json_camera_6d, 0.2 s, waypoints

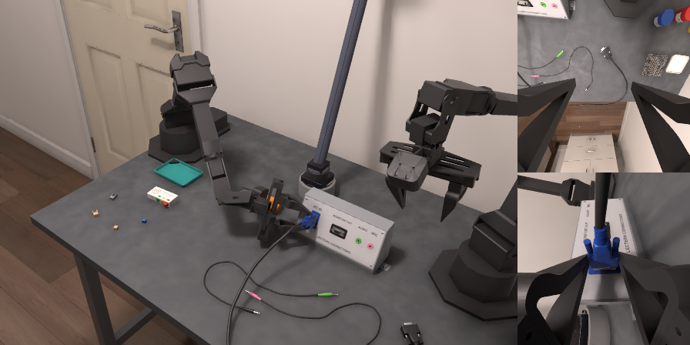R 114 113 1193, 97 26 3, -26 94 24, 33. L 275 62 838, 6 85 52, 79 28 -55, 66. Camera 844, 0 -82 -57
{"right": {"position": [0.114, 0.113, 1.193], "rotation": [-0.032, 0.237, -0.971, -0.259, 0.936, 0.237], "gripper": 0.033}, "left": {"position": [0.275, 0.062, 0.838], "rotation": [0.610, -0.443, 0.657, 0.790, 0.278, -0.546], "gripper": 0.066}}

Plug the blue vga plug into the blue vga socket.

{"right": {"position": [0.114, 0.113, 1.193], "rotation": [-0.033, 0.237, -0.971, -0.257, 0.937, 0.238], "gripper": 0.054}, "left": {"position": [0.275, 0.062, 0.838], "rotation": [0.610, -0.443, 0.657, 0.790, 0.278, -0.546], "gripper": 0.066}}
